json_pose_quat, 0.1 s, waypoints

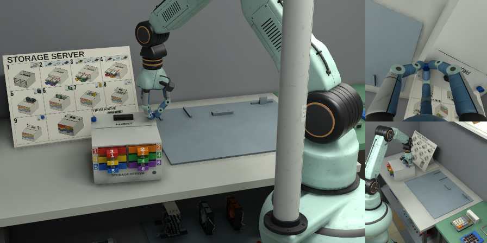R 531 80 145, 0 1 -100, 56 83 0, 10, tips 0 -13 146, 12 7 146, -11 7 147. Base. Camera -541 931 763, 67 -61 -43, -67 -75 2
{"arm": {"position": [0.531, 0.080, 0.145], "rotation": [0.003, -0.295, -0.955, -0.002], "gripper": 0.010, "thumb": [0.000, -0.013, 0.146], "index": [0.012, 0.007, 0.146], "middle": [-0.011, 0.007, 0.147]}, "base": [0.000, 0.000, 0.000]}

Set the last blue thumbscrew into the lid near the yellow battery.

{"arm": {"position": [0.531, 0.079, 0.144], "rotation": [0.000, -0.685, -0.728, -0.003], "gripper": 0.000, "thumb": [-0.001, 0.000, 0.140], "index": [-0.003, -0.002, 0.137], "middle": [0.006, -0.005, 0.136]}}
